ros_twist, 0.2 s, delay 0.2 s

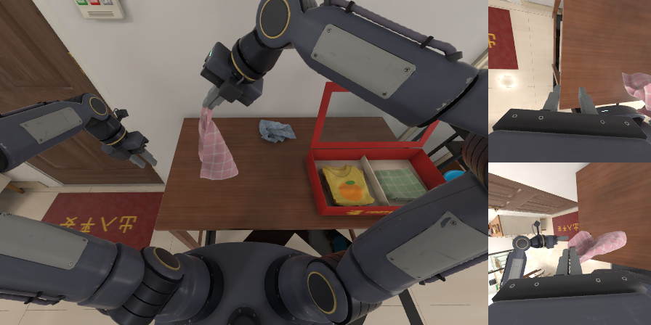R 399 80 390, 20 62 -76, 1 -77 -63, 2. L 400 325 151, 0 -25 -97, 0 -97 25, 35. Base. Head 0 54. Camera 45 1 651, 58 0 -81, 0 -100 0

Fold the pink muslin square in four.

right_twist: {linear: {x: -0.096, y: -0.019, z: -0.005}, angular: {x: -0.07, y: 0.00, z: -0.02}}
right_gripper: {position: 0.002}
left_twist: {linear: {x: 0.000, y: 0.000, z: 0.000}, angular: {x: 0.00, y: 0.00, z: 0.00}}
left_gripper: {position: 0.035}
cmd_vel: {linear: {x: 0.000, y: 0.000}, angular: {z: 0.00}}
head: {pan: 0.00, tilt: 0.00}
